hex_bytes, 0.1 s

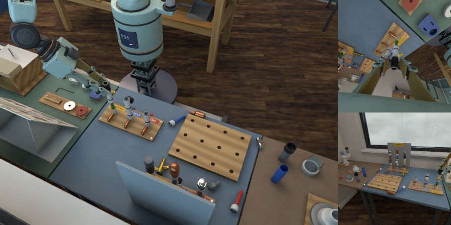R -292 775 724, 57 82 5, -9 0 100, 42. Base. Camera 977, -2 80 60, 100 2 0

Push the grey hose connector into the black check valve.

7F18047BA800800800C2D800800800
